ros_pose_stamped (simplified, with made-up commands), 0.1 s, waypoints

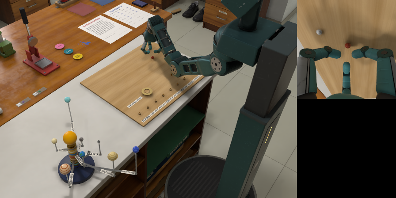R 614 -191 58, 1 0 -100, -77 64 0, 28, tips 0 -23 136, 19 11 136, -19 11 136. Base. Camera -352 1035 1167, 45 -57 -69, -77 -64 2
pose: {position: {x: 0.6143, y: -0.1908, z: 0.0582}, orientation: {x: -0.425, y: 0.905, z: 0.000, w: 0.003}}
gripper: {position: 0.0281}
thumb: {thumb_x: 0.0000, thumb_y: -0.0225, thumb_z: 0.1358}
index: {index_x: 0.0193, index_y: 0.0111, index_z: 0.1362}
middle: {middle_x: -0.0193, middle_y: 0.0111, middle_z: 0.1362}
base: {forward: 0.0000, left: 0.0000, turn_left: 0.000}

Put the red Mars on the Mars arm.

pose: {position: {x: 0.6097, y: -0.1994, z: 0.0421}, orientation: {x: -0.425, y: 0.905, z: -0.003, w: 0.002}}
gripper: {position: 0.0276}
index: {index_x: 0.0189, index_y: 0.0112, index_z: 0.1362}
middle: {middle_x: -0.0190, middle_y: 0.0112, middle_z: 0.1361}
